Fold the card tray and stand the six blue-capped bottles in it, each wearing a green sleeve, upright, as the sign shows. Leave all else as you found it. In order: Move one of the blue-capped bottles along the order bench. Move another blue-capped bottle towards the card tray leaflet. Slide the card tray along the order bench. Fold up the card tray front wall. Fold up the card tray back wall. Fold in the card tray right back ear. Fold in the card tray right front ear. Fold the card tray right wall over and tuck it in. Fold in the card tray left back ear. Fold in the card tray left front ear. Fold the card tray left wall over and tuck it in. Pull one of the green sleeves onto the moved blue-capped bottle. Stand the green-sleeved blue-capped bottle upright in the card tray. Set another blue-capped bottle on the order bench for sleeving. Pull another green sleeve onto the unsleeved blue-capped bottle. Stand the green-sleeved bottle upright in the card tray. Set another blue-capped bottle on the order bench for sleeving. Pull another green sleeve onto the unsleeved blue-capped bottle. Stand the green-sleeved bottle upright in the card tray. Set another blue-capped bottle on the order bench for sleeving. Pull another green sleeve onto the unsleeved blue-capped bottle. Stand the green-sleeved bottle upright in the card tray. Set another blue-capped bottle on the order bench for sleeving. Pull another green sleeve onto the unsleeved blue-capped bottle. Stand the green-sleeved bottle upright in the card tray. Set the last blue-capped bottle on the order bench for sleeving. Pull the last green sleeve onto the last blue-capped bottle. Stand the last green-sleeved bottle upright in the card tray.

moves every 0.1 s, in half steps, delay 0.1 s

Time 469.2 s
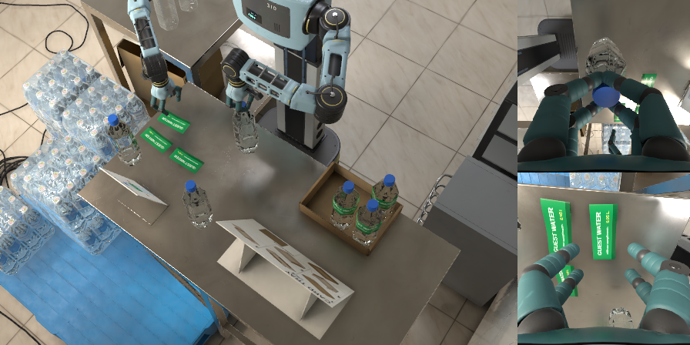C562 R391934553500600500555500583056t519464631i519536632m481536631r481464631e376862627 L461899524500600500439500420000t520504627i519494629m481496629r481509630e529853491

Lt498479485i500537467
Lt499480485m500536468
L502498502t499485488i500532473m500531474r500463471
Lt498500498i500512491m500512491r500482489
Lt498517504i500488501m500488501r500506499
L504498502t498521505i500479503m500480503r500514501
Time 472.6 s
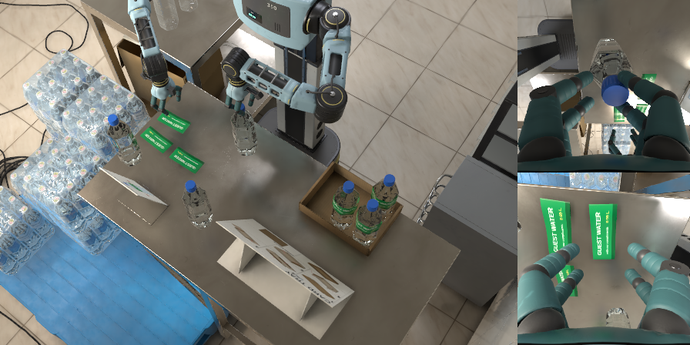C562 R391934554500600500555500583056t519464631i519536632m481536631r481464631e376862627 L461899524500600500439500420023t519522630i519483629m481482629r481518629e529853491

Lt499496499i500502499m500503499r500496499
Lt499499501i500500502m500500502r500498501
Lt499500501i500498502m500497502r500501501
Lt499505502i500491503m500491503r500507502
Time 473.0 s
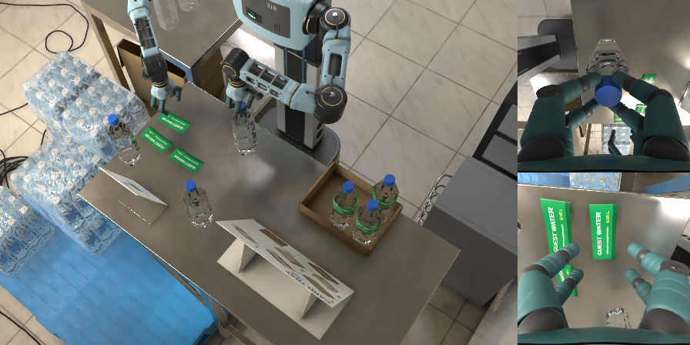C562 R391934553500600500555500583056t519464631i519536632m481536631r481464631e376862627 L461899524500600500439500420010t519516629i519490628m481490628r481512629e529853491

L502500504i500490502m500490502r500509501
Lt499505500i500491501r500508501
Lt499502500m500494501r500506501
Lt499501500i500497501
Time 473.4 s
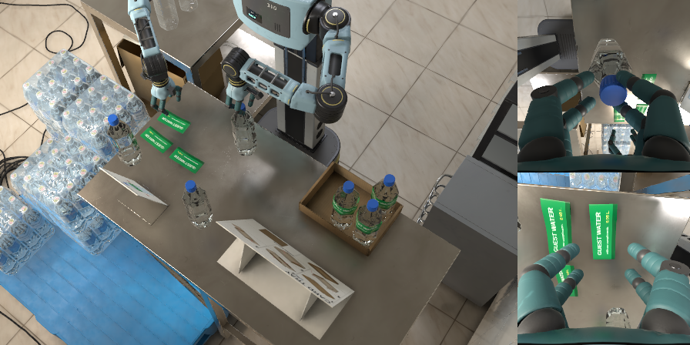C562 R391934553500600500555500583056t519464631i519536632m481536631r481464631e376862627 L461899524500600500439500420026t519522630i519480630m481481630r481518630e529853491

Lr500504501
Li500498500m500498500
Lt499500500r500504501
L500496502i500499500
L500478500
L498456500t499500500
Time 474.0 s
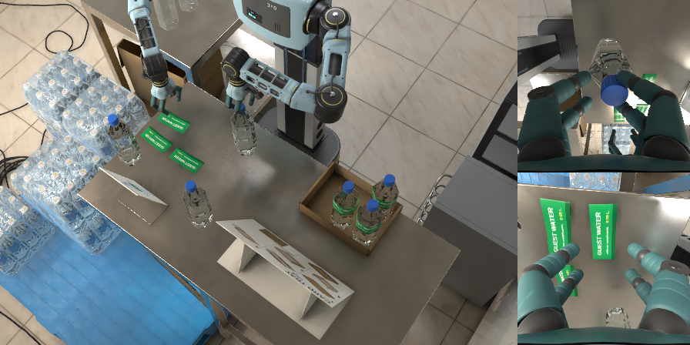C562 R391934554500600500555500583056t519464631i519536632m481536631r481464631e376862627 L461899525500600500439500420030t520523631i519477630m481477630r481519630e529853491

L498436500
L504430500502500504500
L516436490510500516500
L528446480522500528500
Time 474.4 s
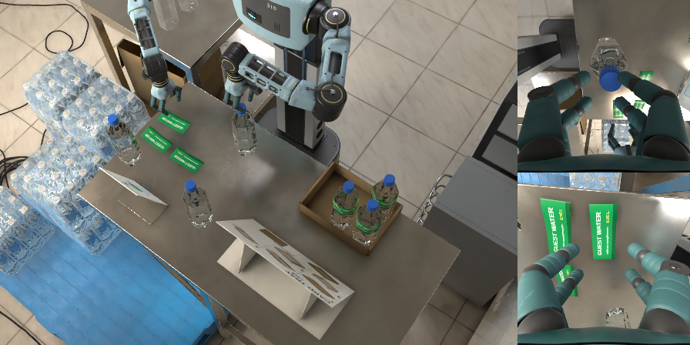C562 R391934553500600500555500583056t519464631i519536632m481536631r481464631e376862627 L460891524500600500439500420030t519524631i519477631m481477630r481523631e528849491

L538454470530500538500
L542460468532502540500
L534472476524500530500
L520484488514500518500
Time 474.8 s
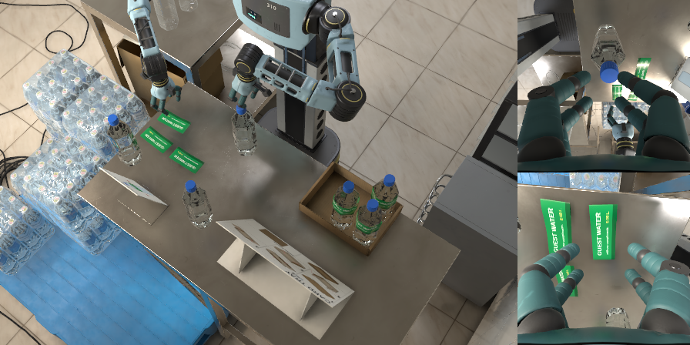C562 R391934554500600500555500583056t519464631i519536632m481536631r481464631e376862627 L464883521483598513439500421030t519524631i519477631m481477630r481523631e544850491

hold
hold
hold
hold
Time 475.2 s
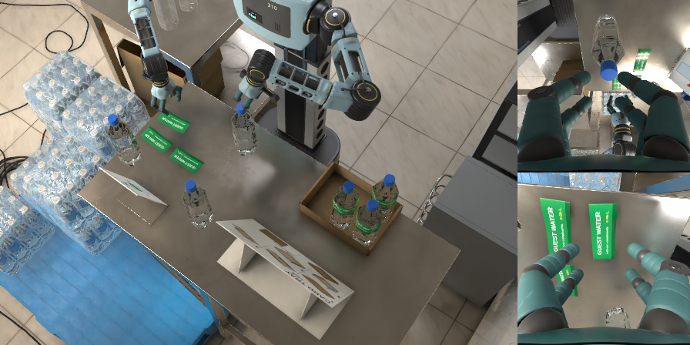C562 R391934554500600500555500583056t519464631i519536632m481536631r481464631e376862627 L467881519475595518439500421030t519524631i519477631m481477630r481523631e551851492

hold
hold
hold
hold
